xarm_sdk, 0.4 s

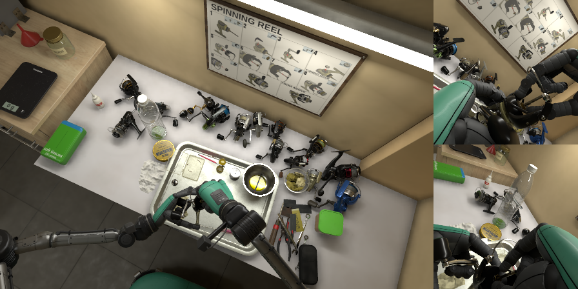R 522 9 217, -4 25 -97, 64 75 17, 5, tips 16 33 124, 15 62 126, 6 43 74, -10 41 66, -21 39 60. L 497 14 174, 20 -98 -5, -98 -20 -1, 81, tips 15 3 125, 23 -93 125, 6 -94 125, -10 -43 55, -22 -42 51. Base. Camera 399 -78 1039, 34 12 -93, 35 -94 0
right.set_servo_cartesian([522.0, 8.6, 217.5, 170.3, -11.3, 141.4])
right.set_gripper_position(42)
right.move_thumb(15.7, 33.1, 124.0)
right.move_index(15.3, 62.2, 125.6)
right.move_middle(5.9, 43.4, 74.4)
right.move_ring(-9.9, 40.6, 66.1)
right.move_little(-21.3, 38.9, 59.6)
left.set_servo_cartesian([496.7, 14.2, 174.1, -168.9, -87.0, -89.6])
left.set_gripper_position(720)
left.move_thumb(15.4, 2.6, 124.6)
left.move_index(23.2, -93.2, 125.5)
left.move_middle(5.6, -94.3, 125.3)
left.move_ring(-9.9, -42.9, 55.5)
left.move_little(-21.8, -41.9, 50.6)
base.move(0.0, 0.0, 0.0)

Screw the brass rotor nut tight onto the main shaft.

right.set_servo_cartesian([522.3, 10.0, 216.0, 164.8, -2.9, 178.7])
right.set_gripper_position(38)
right.move_thumb(15.3, 32.8, 124.0)
right.move_index(15.7, 61.3, 125.4)
right.move_middle(6.6, 44.1, 74.5)
right.move_ring(-9.9, 40.5, 66.4)
right.move_little(-21.0, 38.9, 59.6)
left.set_servo_cartesian([496.7, 15.1, 173.8, -166.7, -86.9, -91.6])
left.set_gripper_position(585)
left.move_thumb(18.6, -40.7, 121.5)
left.move_index(23.6, -67.6, 125.2)
left.move_middle(4.9, -77.4, 123.2)
left.move_ring(-10.0, -42.8, 55.6)
left.move_little(-21.5, -41.9, 50.6)
